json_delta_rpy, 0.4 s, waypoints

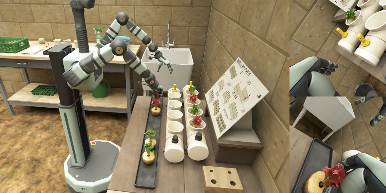R 517 45 97, 1 -1 -100, 48 87 0, 33, tips 13 16 105, 17 61 106, 3 62 106, -10 57 102. L 561 253 201, 1 0 -100, -99 17 -1, 81, tips 12 11 103, 18 -89 104, 3 -90 105, -10 -90 103. Base. Camera 593 -1178 796, -11 86 -50, 99 13 0

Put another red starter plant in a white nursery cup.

{"right": {"position": {"x": 0.1, "y": -0.4, "z": 4.1}, "rotation": {"roll": -0.1, "pitch": 0.1, "yaw": 0.0}, "grip": 0.20, "thumb": {"thumb_x": 1.2, "thumb_y": 16.4, "thumb_z": -3.8}, "index": {"index_x": 0.0, "index_y": -8.0, "index_z": -2.0}, "middle": {"middle_x": 0.0, "middle_y": -1.8, "middle_z": -1.7}, "ring": {"ring_x": -0.1, "ring_y": -1.2, "ring_z": 0.1}}, "left": {"position": {"x": 0.3, "y": -0.2, "z": 0.0}, "thumb": {"thumb_x": 0.1, "thumb_y": -0.6, "thumb_z": -0.4}, "index": {"index_x": -0.1, "index_y": 0.0, "index_z": 0.1}, "middle": {"middle_x": 0.1, "middle_y": -0.2, "middle_z": 0.0}, "ring": {"ring_x": 0.1, "ring_y": 0.0, "ring_z": 0.0}}, "base": {"forward": 0.1, "left": -0.1, "turn_left": 0.0}}
